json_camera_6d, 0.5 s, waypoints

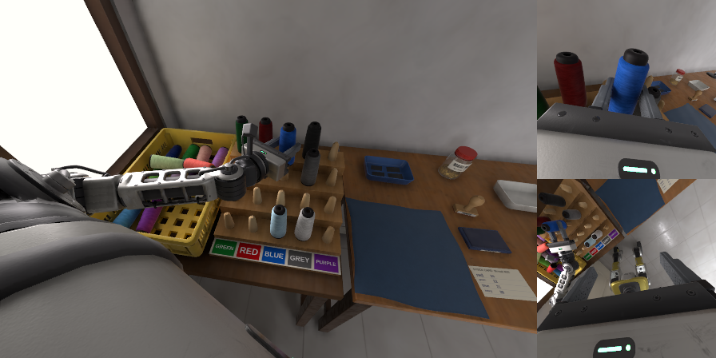R 260 -122 127, 0 67 74, 83 42 -37, 110. L 53 -93 555, 62 -48 62, 78 46 -43, 42. Base. Head 34 48. Camera 584, 0 -67 -74
{"right": {"position": [0.260, -0.122, 0.127], "rotation": [0.559, -0.616, 0.555, 0.829, 0.416, -0.374], "gripper": 0.110}, "left": {"position": [0.053, -0.093, 0.555], "rotation": [0.084, -0.746, -0.660, 0.777, 0.464, -0.425], "gripper": 0.042}, "base": [0.000, 0.000, 0.000], "head": [0.593, 0.837]}

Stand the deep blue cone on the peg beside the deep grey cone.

{"right": {"position": [0.260, -0.122, 0.127], "rotation": [0.559, -0.616, 0.555, 0.829, 0.416, -0.374], "gripper": 0.110}, "left": {"position": [0.053, -0.053, 0.599], "rotation": [0.034, -0.760, -0.649, 0.778, 0.428, -0.461], "gripper": 0.033}, "base": [0.000, 0.000, 0.000], "head": [0.592, 0.836]}
